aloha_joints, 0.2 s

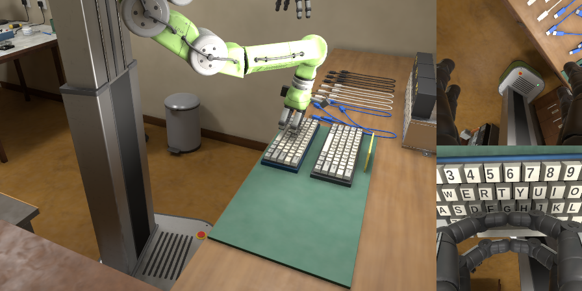R joints -31 11 29 51 145 119 -85, 455 57 843, -13 3 -99, -24 -97 0, 0, tips 18 -8 129, 18 6 128, -18 6 129, -18 -6 129. L joints 39 -5 93 30 106 163 -168, 424 476 1116, 0 0 -100, 56 -83 0, 126, tips 18 74 147, 18 -74 147, -18 -74 147, -18 74 147. Torso joints 807. Base. Camera 429 -938 1378, -17 84 -52, 98 20 0
[0.682, -0.096, 1.631, 0.528, 1.855, 2.853, -2.940, 1.00, 0.018, 0.074, 0.147, 0.018, -0.074, 0.147, -0.018, -0.074, 0.147, -0.018, 0.074, 0.147, -0.541, 0.191, 0.515, 0.883, 2.537, 2.077, -1.484, 0.00, 0.018, -0.008, 0.129, 0.018, 0.006, 0.128, -0.018, 0.006, 0.129, -0.018, -0.006, 0.129, 0.807, 0.000, 0.000, 0.000]

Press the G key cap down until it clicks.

[0.682, -0.095, 1.631, 0.528, 1.855, 2.853, -2.940, 1.00, 0.018, 0.074, 0.147, 0.018, -0.074, 0.147, -0.018, -0.074, 0.147, -0.018, 0.074, 0.147, -0.541, 0.190, 0.514, 0.884, 2.539, 2.074, -1.483, 0.02, 0.018, -0.009, 0.130, 0.018, 0.009, 0.131, -0.018, 0.010, 0.131, -0.018, -0.009, 0.131, 0.807, 0.000, 0.000, 0.000]
